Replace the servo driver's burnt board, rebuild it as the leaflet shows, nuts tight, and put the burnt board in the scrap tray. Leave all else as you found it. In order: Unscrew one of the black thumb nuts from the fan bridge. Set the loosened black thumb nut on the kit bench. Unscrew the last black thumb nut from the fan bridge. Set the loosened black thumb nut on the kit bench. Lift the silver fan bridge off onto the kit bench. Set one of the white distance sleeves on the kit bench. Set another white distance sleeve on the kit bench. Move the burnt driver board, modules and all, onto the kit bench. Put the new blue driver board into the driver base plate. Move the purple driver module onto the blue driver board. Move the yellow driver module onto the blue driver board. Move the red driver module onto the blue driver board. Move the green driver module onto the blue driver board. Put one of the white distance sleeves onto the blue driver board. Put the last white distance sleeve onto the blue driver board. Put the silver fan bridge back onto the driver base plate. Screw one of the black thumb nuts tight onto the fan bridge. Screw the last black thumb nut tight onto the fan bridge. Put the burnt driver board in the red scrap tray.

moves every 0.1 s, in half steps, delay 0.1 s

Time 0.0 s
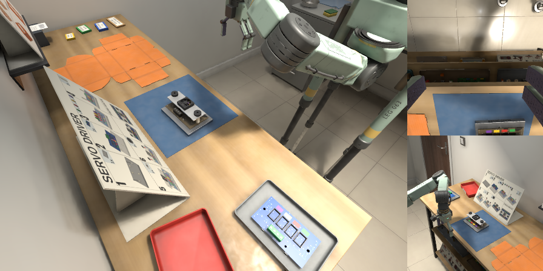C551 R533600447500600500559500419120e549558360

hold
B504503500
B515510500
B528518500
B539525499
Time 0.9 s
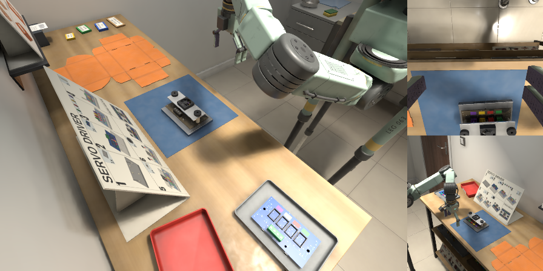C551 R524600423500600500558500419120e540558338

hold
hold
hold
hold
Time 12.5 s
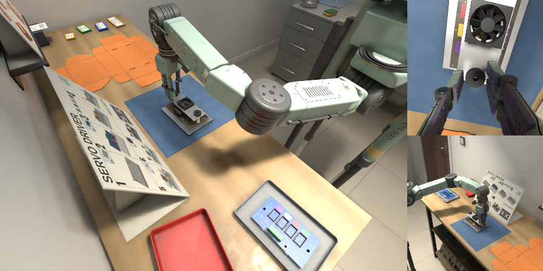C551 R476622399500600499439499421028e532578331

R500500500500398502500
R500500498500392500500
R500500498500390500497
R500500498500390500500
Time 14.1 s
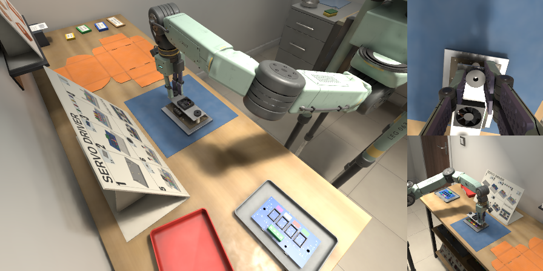C551 R476622399500600499557501582024e535566331

R500500500500390502500
R500500500500390502500
R500500500500390500500e500500500
R500500500500388500500e498510498
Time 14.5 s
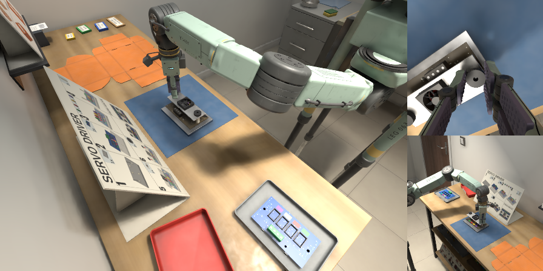C551 R476622399500600499479501598024e537562332

R500500500500390502500
R500500500500392502500e500502498
R500500500500390500500e498508498
R500500500500392500500
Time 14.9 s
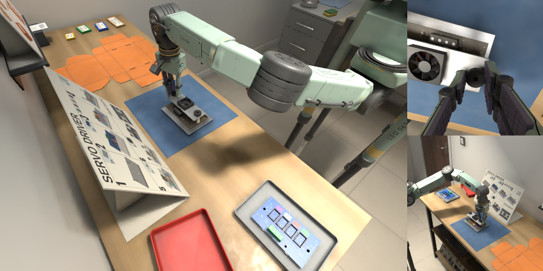C551 R476622399500600499413500550024e537563332

R500500500500390502500
R498500500500398502500
R498500500500436500500
hold
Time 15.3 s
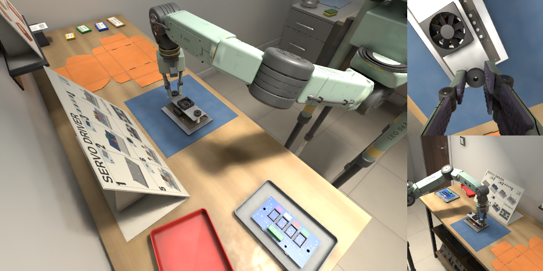C551 R476622399500600499404499473024e537560333

hold
hold
R500500500500502500509
R500500500500512500500
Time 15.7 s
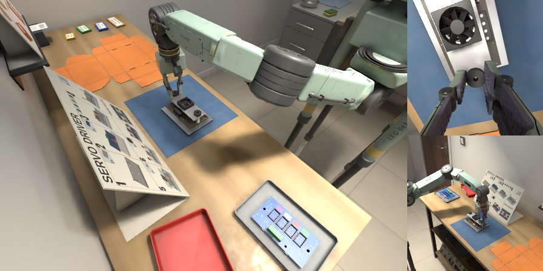C551 R476622399500600499407500463024e537559333

R500500500500548500500
R500500498500584500500
R500500498500604500500
R500500500500608500500
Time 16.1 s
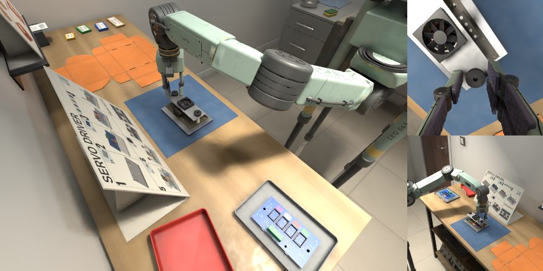C551 R476621399500600499400500506033e537561332

R500500502500608500500
R500500500500608500500
R500500500500608500500
R500500500498610500500
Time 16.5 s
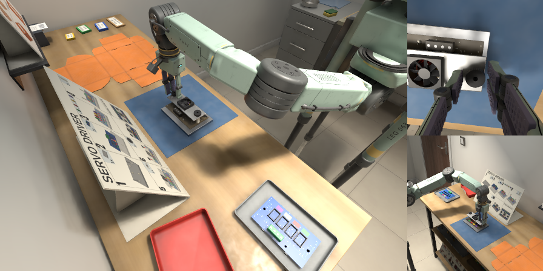C551 R476621399499600500446500584033e536567331

R500500500498608500500
R500500500500610500500
R500502500500610498500
R498502500500610500500
